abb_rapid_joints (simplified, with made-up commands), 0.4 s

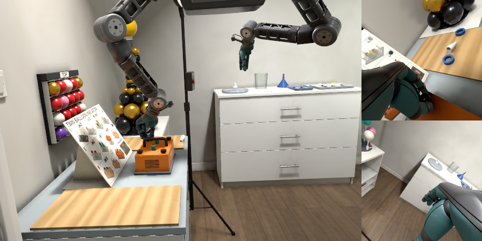R joints 5 43 -47 134 0 -83 61, 370 -138 394, 0 0 -100, 100 -1 0, 96, tips 15 -12 123, 21 106 124, 4 106 125, -13 107 122. L joints -46 37 -31 95 -44 -57 132, 68 365 104, -2 0 -100, -57 -82 1, 13, tips 22 -30 124, 24 -61 126, 5 -55 124, -10 -43 56. Torso joints 646. Base. Camera -1239 100 476, 97 7 -22, 6 -100 -6
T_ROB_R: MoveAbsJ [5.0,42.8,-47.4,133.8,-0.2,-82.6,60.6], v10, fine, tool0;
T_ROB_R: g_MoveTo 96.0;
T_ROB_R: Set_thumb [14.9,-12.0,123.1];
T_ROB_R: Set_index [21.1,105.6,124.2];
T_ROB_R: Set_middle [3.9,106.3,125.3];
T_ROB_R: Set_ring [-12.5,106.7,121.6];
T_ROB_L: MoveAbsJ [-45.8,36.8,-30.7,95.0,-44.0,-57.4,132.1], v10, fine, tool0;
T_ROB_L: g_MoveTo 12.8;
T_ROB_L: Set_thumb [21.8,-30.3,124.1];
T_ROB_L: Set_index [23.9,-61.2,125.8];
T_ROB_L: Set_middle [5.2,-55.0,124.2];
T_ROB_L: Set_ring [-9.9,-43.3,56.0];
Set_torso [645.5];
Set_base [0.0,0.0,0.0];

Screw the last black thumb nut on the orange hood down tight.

T_ROB_L: MoveAbsJ [-45.8,35.3,-29.5,95.1,-42.4,-58.7,132.7], v20, fine, tool0;
T_ROB_L: g_MoveTo 0.2;
T_ROB_L: Set_thumb [15.0,-40.2,120.7];
T_ROB_L: Set_index [23.0,-53.7,123.3];
T_ROB_L: Set_middle [5.2,-52.3,122.5];
T_ROB_L: Set_ring [-9.8,-43.0,56.0];
Set_base [-0.2,0.0,0.0];
